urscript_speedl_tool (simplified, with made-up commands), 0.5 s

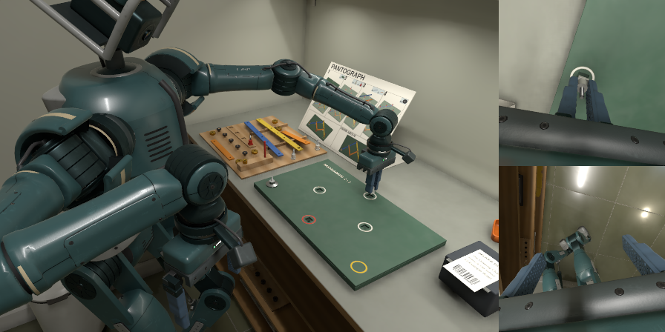R -73 445 376, -1 100 0, -58 0 -82, 110. L 345 623 894, -1 100 1, -81 0 -58, 14. Base. Camera 676, -2 52 86, 100 3 0

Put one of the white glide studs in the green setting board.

right: speedl(in_tool([0.000, 0.000, 0.000, 0.00, 0.00, 0.00]), a=5)
right: rq_move(0)
left: speedl(in_tool([0.000, 0.001, 0.023, 0.00, 0.00, 0.00]), a=5)
left: rq_move(255)
set_base([0.000, 0.000, 0.000])
